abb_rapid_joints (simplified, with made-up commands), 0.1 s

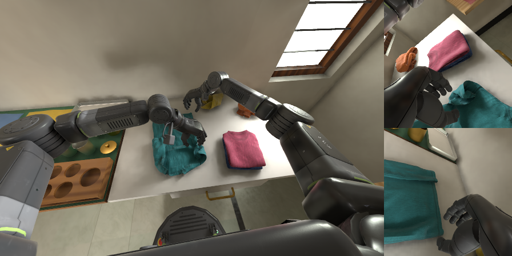R joints 74 26 -69 63 88 -57 -29, 621 -89 903, 2 4 -100, 53 85 5, 36, tips 15 21 124, 21 72 125, 4 72 125, -13 73 122, -28 75 109. L joints 82 24 -87 105 86 -54 -9, 382 -61 923, 0 0 -100, -4 100 0, 36, tips 15 -22 125, 21 -72 125, 4 -73 125, -12 -73 121, -27 -75 109. Torso joints 295. Base. Head -8 48. Camera 91 -12 1381, 63 -9 -77, -14 -99 1
T_ROB_R: MoveAbsJ [73.7,25.5,-69.4,63.2,87.7,-57.3,-28.8], v10, fine, tool0;
T_ROB_R: g_MoveTo 36.1;
T_ROB_R: Set_thumb [15.2,21.2,124.1];
T_ROB_R: Set_index [20.9,72.2,125.4];
T_ROB_R: Set_middle [3.8,72.5,125.3];
T_ROB_R: Set_ring [-12.6,73.2,121.5];
T_ROB_R: Set_little [-28.0,75.3,109.1];
T_ROB_L: MoveAbsJ [81.5,24.3,-87.3,105.2,85.5,-54.3,-8.7], v10, fine, tool0;
T_ROB_L: g_MoveTo 36.0;
T_ROB_L: Set_thumb [15.3,-21.5,124.5];
T_ROB_L: Set_index [20.8,-72.5,125.3];
T_ROB_L: Set_middle [4.1,-72.7,124.9];
T_ROB_L: Set_ring [-12.2,-73.1,121.3];
T_ROB_L: Set_little [-27.5,-74.9,109.0];
Set_torso [294.7];
Set_base [0.0,0.0,0.0];
Set_head [-8.0,48.0];

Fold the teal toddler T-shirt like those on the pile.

T_ROB_R: MoveAbsJ [71.9,23.0,-69.1,58.7,87.4,-55.1,-32.2], v200, fine, tool0;
T_ROB_R: Set_thumb [15.2,21.1,124.1];
T_ROB_R: Set_index [21.4,72.1,125.4];
T_ROB_R: Set_middle [3.8,72.4,125.4];
T_ROB_R: Set_ring [-12.6,73.1,121.6];
T_ROB_R: Set_little [-27.9,75.4,109.1];
T_ROB_L: MoveAbsJ [80.1,21.8,-88.2,103.0,83.7,-53.4,-8.5], v150, fine, tool0;
T_ROB_L: g_MoveTo 35.6;
T_ROB_L: Set_thumb [15.4,-21.1,123.7];
T_ROB_L: Set_index [20.8,-72.1,126.0];
T_ROB_L: Set_middle [4.0,-72.3,124.9];
T_ROB_L: Set_ring [-12.5,-73.7,121.5];
T_ROB_L: Set_little [-27.5,-74.7,109.0];
Set_base [0.1,0.0,0.0];
